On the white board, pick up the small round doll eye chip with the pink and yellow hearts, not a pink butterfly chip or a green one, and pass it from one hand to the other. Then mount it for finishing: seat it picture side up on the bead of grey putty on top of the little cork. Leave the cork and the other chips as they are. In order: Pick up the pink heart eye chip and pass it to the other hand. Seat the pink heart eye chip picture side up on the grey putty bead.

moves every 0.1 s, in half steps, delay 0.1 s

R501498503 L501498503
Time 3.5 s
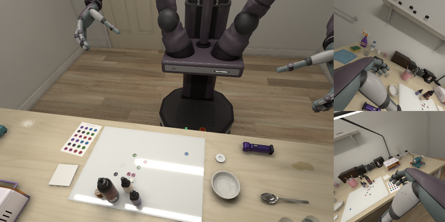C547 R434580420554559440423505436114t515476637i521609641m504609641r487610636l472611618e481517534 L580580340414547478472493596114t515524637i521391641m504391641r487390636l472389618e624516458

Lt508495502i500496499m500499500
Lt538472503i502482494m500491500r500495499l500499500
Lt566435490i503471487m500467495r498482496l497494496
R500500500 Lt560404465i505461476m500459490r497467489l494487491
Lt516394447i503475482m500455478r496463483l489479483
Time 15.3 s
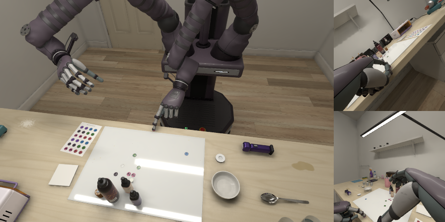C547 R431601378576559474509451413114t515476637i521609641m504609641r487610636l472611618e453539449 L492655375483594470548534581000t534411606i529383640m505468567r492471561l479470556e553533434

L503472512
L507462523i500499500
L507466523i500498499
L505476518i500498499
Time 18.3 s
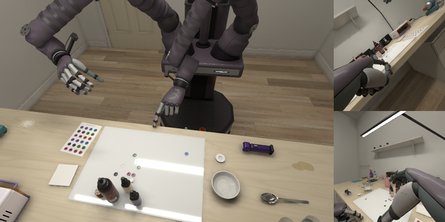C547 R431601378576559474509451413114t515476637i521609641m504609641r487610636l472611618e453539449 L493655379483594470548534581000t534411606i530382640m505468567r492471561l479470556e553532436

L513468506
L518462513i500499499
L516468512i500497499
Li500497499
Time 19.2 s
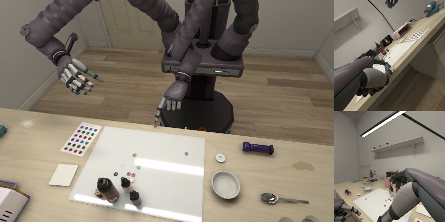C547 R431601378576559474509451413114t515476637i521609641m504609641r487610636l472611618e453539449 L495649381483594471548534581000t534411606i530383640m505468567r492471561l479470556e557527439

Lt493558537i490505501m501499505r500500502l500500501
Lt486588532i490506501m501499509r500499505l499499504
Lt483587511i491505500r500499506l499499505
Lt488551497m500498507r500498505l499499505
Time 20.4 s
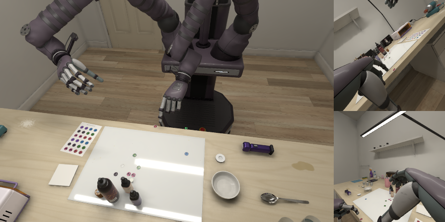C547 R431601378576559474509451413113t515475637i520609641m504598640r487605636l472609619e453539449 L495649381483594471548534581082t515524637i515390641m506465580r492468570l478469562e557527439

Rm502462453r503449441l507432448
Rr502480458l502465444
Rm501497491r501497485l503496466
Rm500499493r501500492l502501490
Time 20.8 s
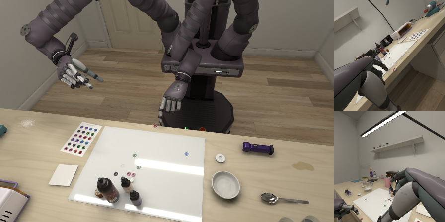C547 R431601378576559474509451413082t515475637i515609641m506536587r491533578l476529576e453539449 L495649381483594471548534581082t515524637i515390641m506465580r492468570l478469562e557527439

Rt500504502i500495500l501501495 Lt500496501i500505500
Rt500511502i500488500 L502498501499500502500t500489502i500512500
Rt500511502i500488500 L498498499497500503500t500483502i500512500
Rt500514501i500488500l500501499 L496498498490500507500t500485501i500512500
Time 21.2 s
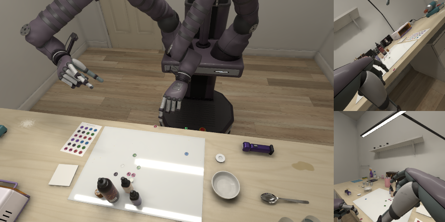C547 R431601378576559474509451413074t515480639i515603641m506535580r491533571l478531564e453539449 L495649381483594471548534581074t515519639i515396641m506465580r492468570l478469562e557527439

Rt500513500i500488500 L493498497485500509500t500488500i500512500
Rt500511498i500488497 L491498496482500509500t500489500i500512500
Rt500509493i500488491 L489498495482500509500t500488500i500512500
Rt499511485i500486483 L490498493482500511500t500489500i500512500
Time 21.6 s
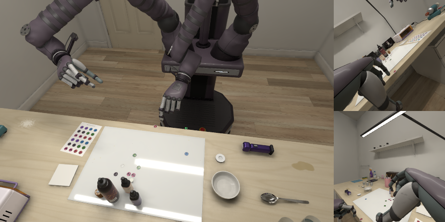C547 R431601378576559474509451413048t515498639i515587640m506535580r491533570l478532563e453539449 L494649380480591465547540579047t515501640i515413641m506465580r492468570l478469562e556529438

Rt499510485i500489486 L490498493482500511500t500491500i500512500
Rt500512489i500490492 L489498495482500511500i500512500
Rt501512495i501490498 L487496494482500511500t500497500i500512500
Rt501510499i501495500 L489498495482500511500t500497500i500512500
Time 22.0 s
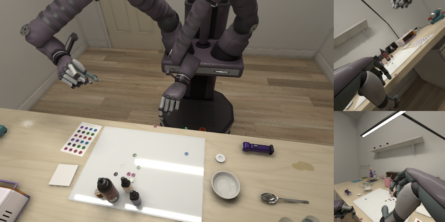C547 R431601378576559474509451413026t515511623i515571623m506535580r491533570l478532563e453539449 L492649378475586456544550574027t515489640i515428641m506465580r492468570l478469562e553532436

Rt500502500i501495500 L489498495482500511500t500495500i500510500
Rt500499500i500497500 L489500495482500511500t500493500i500505500
Rt500499500 L489498495482500511500t500490500i500503500
Rt500502500 L488498492482500511500t500500499i500502499
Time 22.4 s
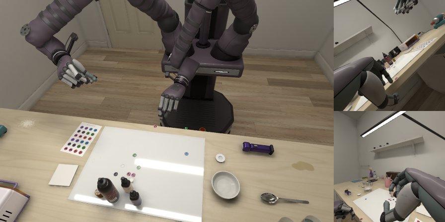C547 R431601378576559474509451413015t515519622i516563623m506535580r491533570l478532563e453539449 L489648376470580448541560569015t515483640i515441641m506465580r492468570l478469562e549536435

Rt500501500i500499500 L488498492481500513500t500501499i500503499m500500499r500500499l500500499
Rt500504499i501495498m500500498r500500498l500500498 L488500492480500510500t500499500i500501500m500500501r500500501l500499500
Rt500501500i500499500m500501500r500499500l500499500 L490500493480498510500i500501500m500500499r500500499
Rt500505499i500496498m500501498r500500498l500500499 L490498493480500510500l500500499
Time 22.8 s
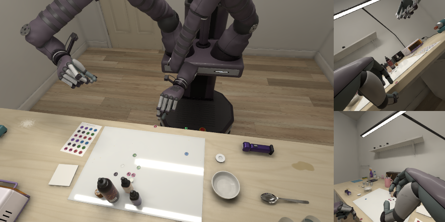C547 R431601378576559474509451413012t516521622i516561622m506535579r491533570l478532562e453539449 L487648375466573441537569563012t515481639i515443640m506465579r492468569l478468562e544540434

Rt500501500i499502501m500500501r500500501l500500501 L489498495482500511500t500498500m500500498
L490498493482500511500m500500501r500500501l500501500
Rm500500502 L487500494482500511500m500500501r499500500
Ri500501500 L489500495482500509500t500499500m500499500l500499500
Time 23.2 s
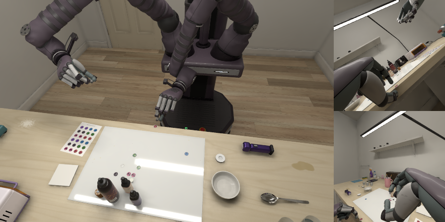C547 R431601378576559474509451413009t516523621i516561622m506535579r491532570l478532562e453539449 L485647373462564434533577555008t516477640i515443640m507465578r492468569l478468561e540546433

L491500496485500509500t500498500m500500501r500500501l500500501
L495498497488500508500m500500499r501500500l500499500
L497498497i500501500
L499500497t500499500m500500501r500500501l500500501
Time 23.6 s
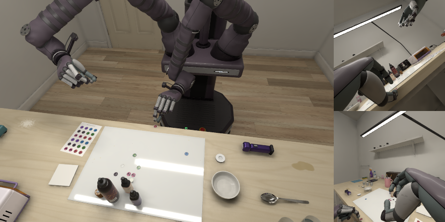C547 R431601378576559474509451413011t516523621i516562623m506535580r491532570l478532562e453539449 L483647372459557428529582549006t516476640i515443640m507465579r491468570l478468562e536551432

L501502498m500500501r499500500l500501500
L501508498499500502500t499498500i499499500m500500502r500500501l500501501
L502510496
L500512496i500499500
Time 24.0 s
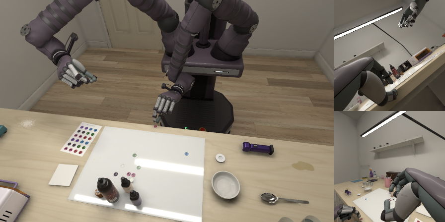C547 R431601378576559474509451413011t516523621i516562623m506535580r491532570l478532562e453539449 L482648371458555427528584547005t516474640i515443640m507465579r491468570l478469562e535552432

L501512494
L499512493
L500510491
L500508491
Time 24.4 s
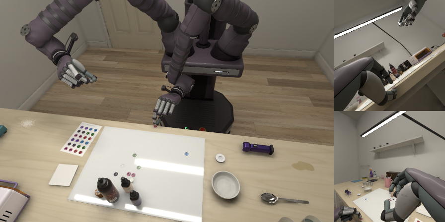C547 R431601378576559474509451413011t516523621i516562623m506535580r491532570l478532562e453539449 L482650370458555427528584547004t515473640i515442640m507465580r492468570l478469563e534554431

L501504489
hold
L501500494
hold
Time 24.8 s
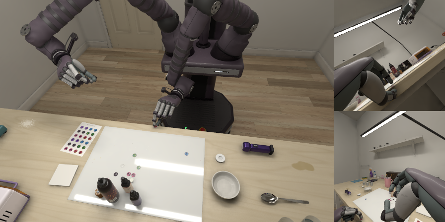C547 R431601378576559474509451413011t516523621i516562623m506535580r491532570l478532562e453539449 L482651369458555427528584547004t515473640i515442640m507465580r492468570l478469563e534556430

hold
hold
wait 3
L504502502
L504506502
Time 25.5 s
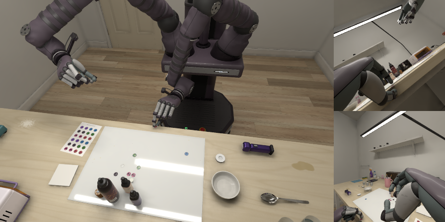C547 R431601378576559474509451413011t516523621i516562623m506535580r491532570l478532562e453539449 L482651368458555427528584547004t515473640i515442640m507465580r492468570l478469563e534556430

hold
L502506501
hold
L502502501
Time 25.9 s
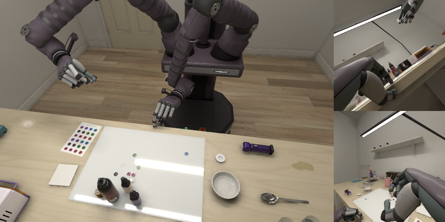C547 R431601378576559474509451413011t516523621i516562623m506535580r491532570l478532562e453539449 L482652368458555427528584547005t515473640i515442640m507465580r492468570l478469563e534557430

L503502503494500504500
L506502507489500506500
L507504508485500509500
L507504510482500509500i499502500
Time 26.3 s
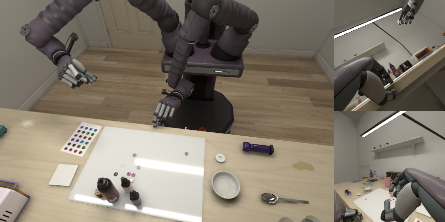C547 R431601378576559474509451413011t516523621i516562623m506535580r491532570l478532562e453539449 L482653368457551426526586544005t515473640i515441641m507465580r492468570l478469563e533559429

hold
hold
L501500503497500503500i500503499
Li501503499
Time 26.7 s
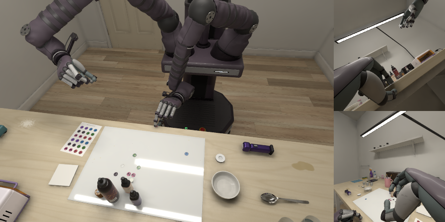C547 R431601378576559474509451413011t516523621i516562623m506535580r491532570l478532562e453539449 L483653369455545423523589539005t515473640i514441641m507465580r492468570l478469563e530563429

Li501503499
Li501503499
hold
Lt500495500i500501500
hold
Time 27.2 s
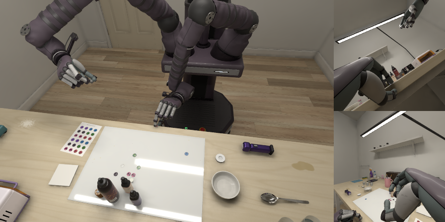C547 R431601378576559474509451413011t516523621i516562623m506535580r491532570l478532562e453539449 L483653369455544422522590538005t515473640i515442641m507465580r492468570l478469563e530564429

Lt500495500
Lt500496500
Lt500496500
L502498501t500496500
